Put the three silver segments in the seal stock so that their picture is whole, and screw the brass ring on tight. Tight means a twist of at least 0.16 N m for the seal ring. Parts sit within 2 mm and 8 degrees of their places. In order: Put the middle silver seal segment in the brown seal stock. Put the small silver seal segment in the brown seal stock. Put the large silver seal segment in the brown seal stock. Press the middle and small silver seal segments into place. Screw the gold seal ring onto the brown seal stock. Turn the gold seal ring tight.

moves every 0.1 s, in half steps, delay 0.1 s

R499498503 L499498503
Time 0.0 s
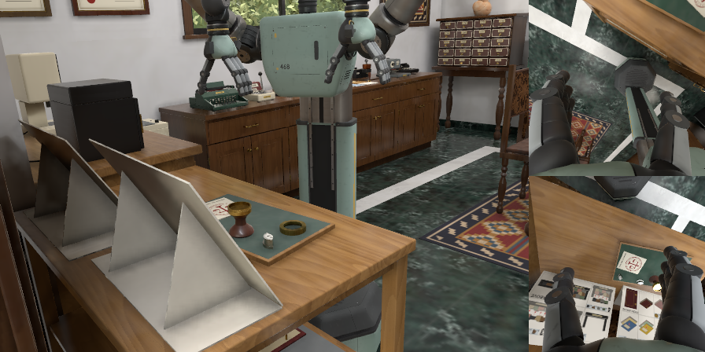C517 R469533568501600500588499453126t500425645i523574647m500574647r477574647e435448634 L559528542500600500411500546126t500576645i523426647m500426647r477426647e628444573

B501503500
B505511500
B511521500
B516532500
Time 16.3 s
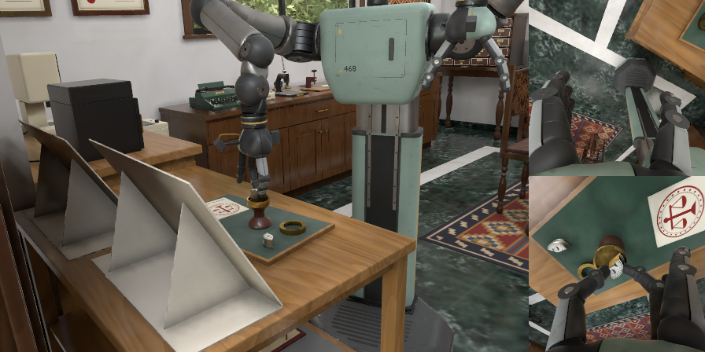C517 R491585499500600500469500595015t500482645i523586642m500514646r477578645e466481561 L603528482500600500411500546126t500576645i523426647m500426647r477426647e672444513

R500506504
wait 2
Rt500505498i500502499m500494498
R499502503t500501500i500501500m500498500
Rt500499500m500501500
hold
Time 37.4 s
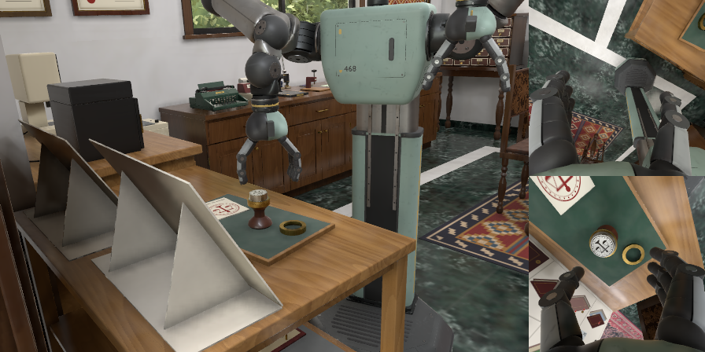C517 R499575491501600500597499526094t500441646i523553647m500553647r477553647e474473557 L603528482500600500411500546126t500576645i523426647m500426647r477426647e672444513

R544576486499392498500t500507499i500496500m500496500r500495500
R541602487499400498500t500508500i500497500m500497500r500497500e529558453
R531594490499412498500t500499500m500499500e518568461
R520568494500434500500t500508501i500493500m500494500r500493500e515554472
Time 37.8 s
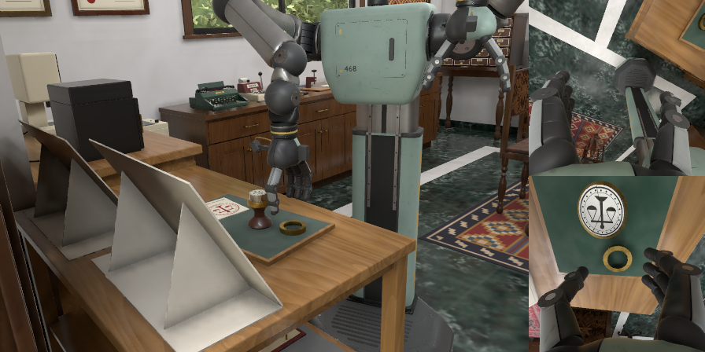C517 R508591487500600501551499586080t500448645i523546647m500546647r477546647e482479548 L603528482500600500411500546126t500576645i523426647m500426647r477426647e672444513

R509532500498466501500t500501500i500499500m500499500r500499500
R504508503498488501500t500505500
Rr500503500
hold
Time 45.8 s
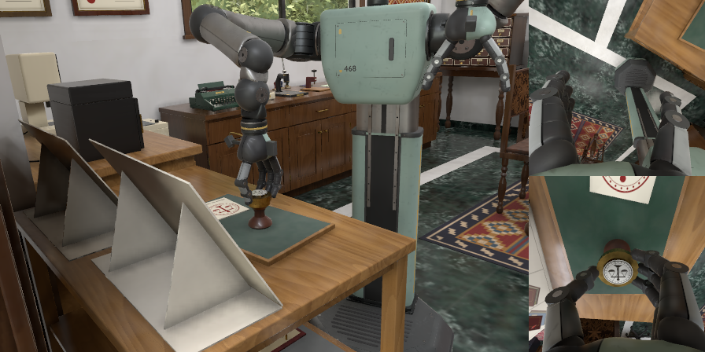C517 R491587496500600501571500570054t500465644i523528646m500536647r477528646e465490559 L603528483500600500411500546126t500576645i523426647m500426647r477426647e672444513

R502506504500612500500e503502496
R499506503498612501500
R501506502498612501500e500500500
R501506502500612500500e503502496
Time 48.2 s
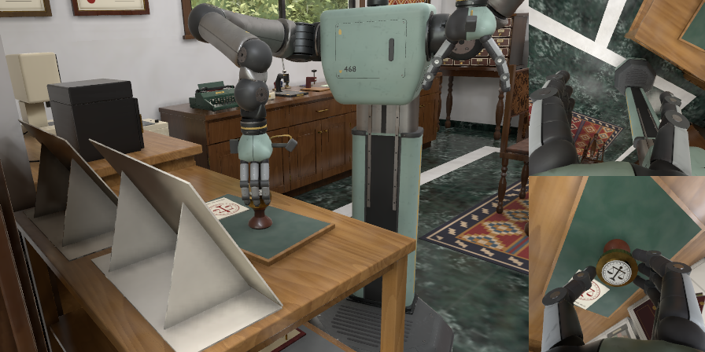C517 R491587497501600499495499400065t500459644i523534646m500541647r477535646e464489560 L603528482500600500411500546126t500576645i523426647m500426647r477426647e672444513

R500498504500388500500t500499500m500501500
R499496503500384500500m500498500e516472492
R501498502500384500500
R501498502500384500500
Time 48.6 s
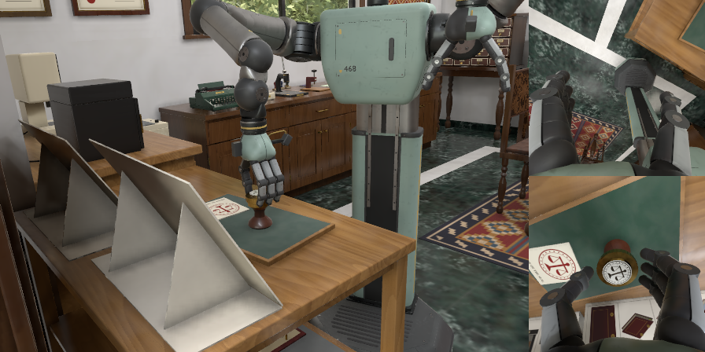C517 R491587497501600500571499429069t500456644i523541646m500543647r477541646e467482559 L603528482500600500411500546126t500576645i523426647m500426647r477426647e672444513

R500500504500384500500e520472492
R499498503500384500500e516482492
R501496502500384500500
R501498502500384500500e503504496
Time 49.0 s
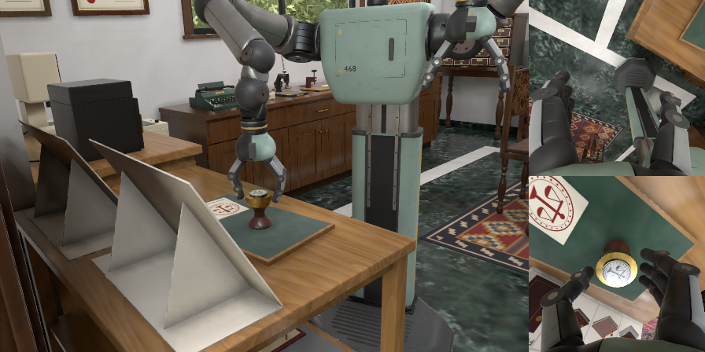C517 R491587497500600500600500509068t500456644i523542646m500542647r477541646e470478558 L603528482500600500411500546126t500576645i523426647m500426647r477426647e672444513

R499498503500386500500e498512496
R499498503502386499500
R498498501500384500500e502506495
R501498502500384500500
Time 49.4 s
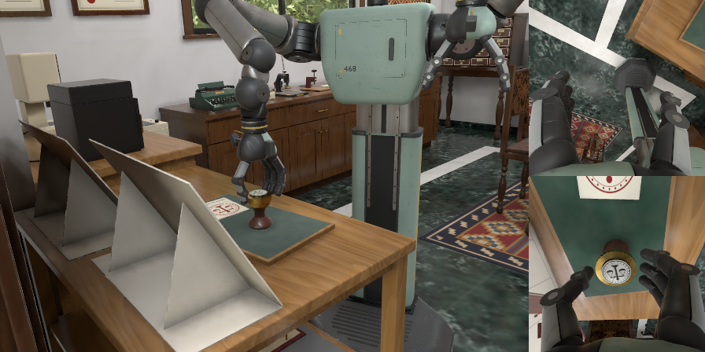C517 R491587497500600501566499575068t500456644i523542646m500542647r477541646e470478558 L603528482500600500411500546126t500576645i523426647m500426647r477426647e672444513

R501498502500384500500e499506498
R501496502499384498500
R499498503502384499500e499506498
R499498503500382500500
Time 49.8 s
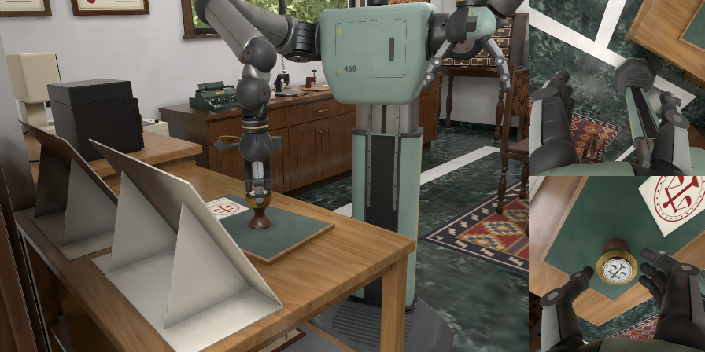C517 R491587496500600500486500599068t500456644i523542646m500542647r477541646e470479558 L603528482500600500411500546126t500576645i523426647m500426647r477426647e672444513

R499500503500384500500e502500499
R501498502500384500500e499506498
R502498504500384500500
R499498503501394497500
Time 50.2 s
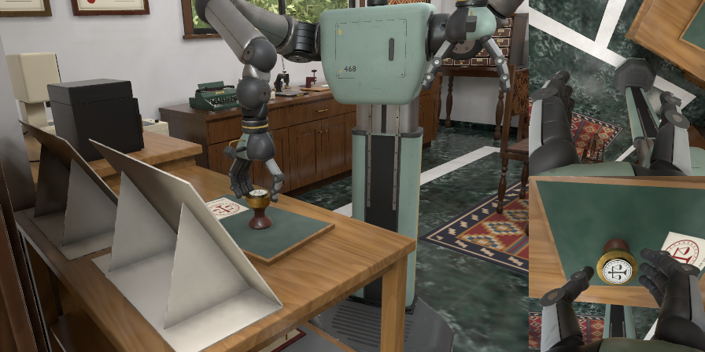C517 R491587496499600500415499552068t500456644i523542646m500542647r477541646e469479558 L603528482500600500411500546126t500576645i523426647m500426647r477426647e672444513

R499498503502432499500
R501498502500476500500
hold
hold
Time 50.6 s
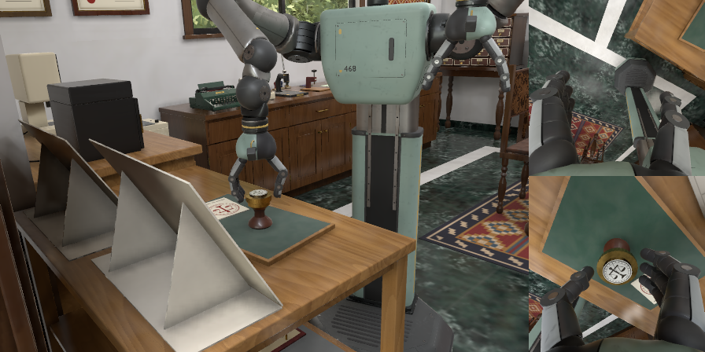C517 R491586496499600500400499503068t500456644i523542646m500542647r477541646e471476558 L603528482500600500411500546126t500576645i523426647m500426647r477426647e672444513

hold
R502500504t500504501i500496501m500497500r500496501e495514498
Rt500507501i500493501m500493500r500493501e493518499
Rt500510500i500490500m500490500r500490500
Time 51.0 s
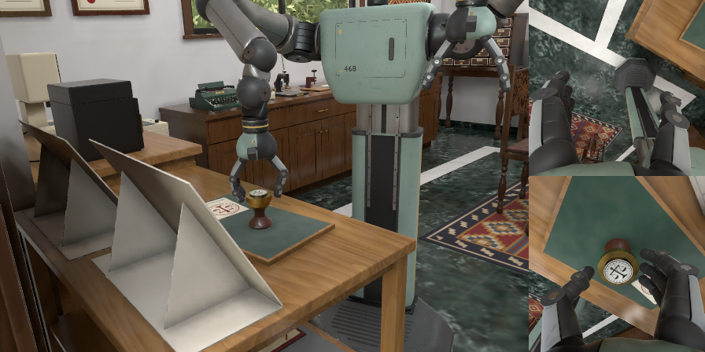C517 R492587497500600500400500504063t500459645i523539647m500540647r477539647e470478558 L603528482500600500411500546126t500576645i523426647m500426647r477426647e672444513

Rt500512500i500489500m500493500r500489500e495514498
R501496502t500505499i500499499m500498499r500499499
R501498502t500513497i500497499m500492499r500497499
R501500502t500523493i500492498m500485497r500492498
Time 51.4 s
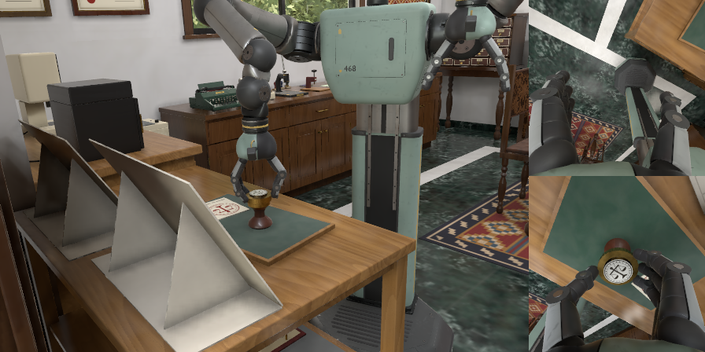C517 R492586497500600500400500504057t500464645i523532646m500539647r477532646e469479559 L603528482500600500411500546126t500576645i523426647m500426647r477426647e672444513

R499504503t500525492i500490498m500483497r500490498
R499506503t500528491i500486497m500478496r500486497
R499506503500506500500t500527492m500477496
R498506501500546500500
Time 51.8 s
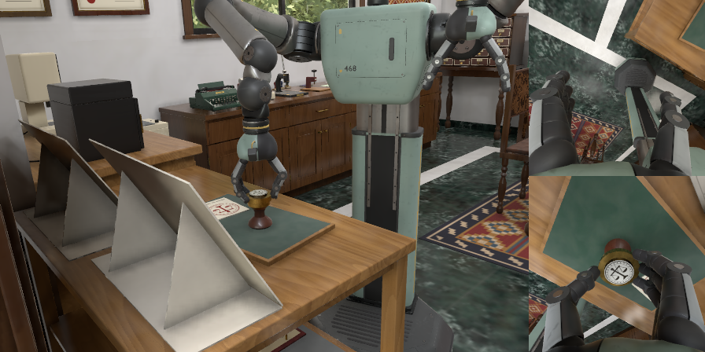C517 R492587496499600500400499506054t500466644i523530646m500538647r477531646e469480558 L603528483500600500411500546126t500576645i523426647m500426647r477426647e672444513

R498506501500592500500
R498506501500614500500i500488498
R498506501500616500500
R499506503498616501500e495522498
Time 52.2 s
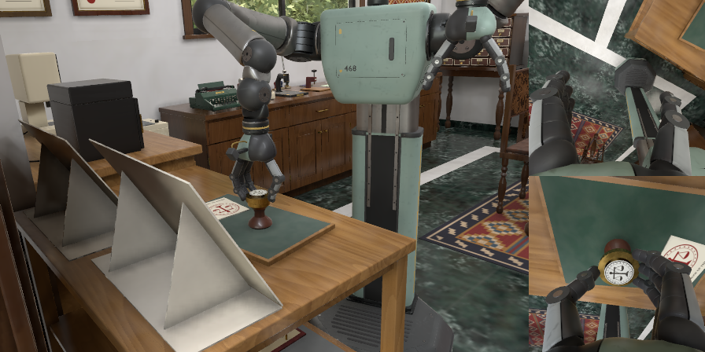C517 R492587496499600501432499573054t500466644i523530646m500538647r477530646e467486558 L603528482500600500411500546126t500576645i523426647m500426647r477426647e672444513

R497506504498616501500
R497506504500618500500
R497506504500618500500e495526498
R500506504500616500500e497514499
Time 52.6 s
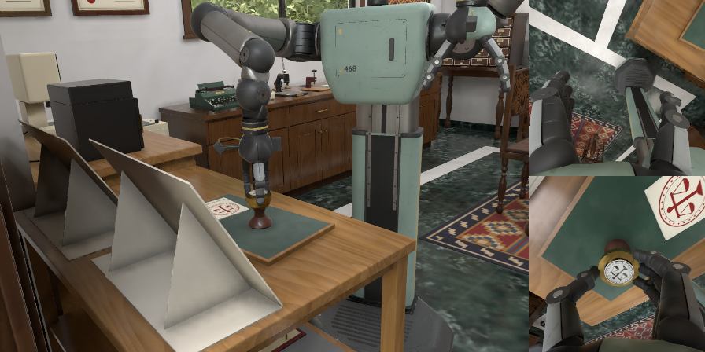C517 R491587496499600501501499600054t500466644i523530646m500538647r477530646e466489559 L603528482500600500411500546126t500576645i523426647m500426647r477426647e672444513

R500506504498618501500e500500500
R500506504498616501500
R501506506500618500500e500500500
R501506506500618500500
